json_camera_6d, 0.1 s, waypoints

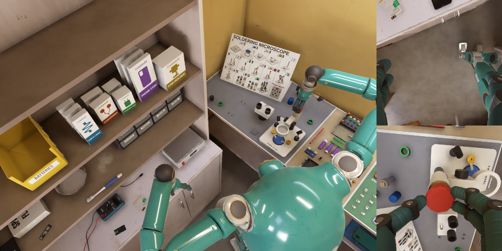R 564 -97 1354, 8 54 84, -62 68 -38, 32, tips 0 -26 145, 12 24 147, -12 24 146. L -65 304 1181, 9 54 83, 94 -33 11, 126, tips 0 75 145, 12 -74 147, -12 -74 147. Base. Camera 1350, -9 -54 -84
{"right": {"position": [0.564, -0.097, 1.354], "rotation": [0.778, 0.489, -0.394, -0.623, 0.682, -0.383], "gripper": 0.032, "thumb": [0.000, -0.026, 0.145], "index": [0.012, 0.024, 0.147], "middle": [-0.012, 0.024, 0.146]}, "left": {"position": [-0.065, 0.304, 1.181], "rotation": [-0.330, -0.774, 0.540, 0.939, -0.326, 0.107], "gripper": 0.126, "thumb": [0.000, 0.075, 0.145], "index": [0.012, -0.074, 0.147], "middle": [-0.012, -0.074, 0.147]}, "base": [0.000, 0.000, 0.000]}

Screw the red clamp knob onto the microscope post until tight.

{"right": {"position": [0.564, -0.097, 1.354], "rotation": [0.723, 0.544, -0.425, -0.686, 0.639, -0.349], "gripper": 0.018, "thumb": [0.000, 0.000, 0.135], "index": [0.012, 0.002, 0.139], "middle": [-0.012, 0.003, 0.139]}, "left": {"position": [-0.065, 0.304, 1.181], "rotation": [-0.330, -0.776, 0.538, 0.940, -0.324, 0.109], "gripper": 0.126, "thumb": [0.000, 0.075, 0.145], "index": [0.012, -0.074, 0.147], "middle": [-0.012, -0.074, 0.147]}, "base": [0.000, 0.000, 0.000]}
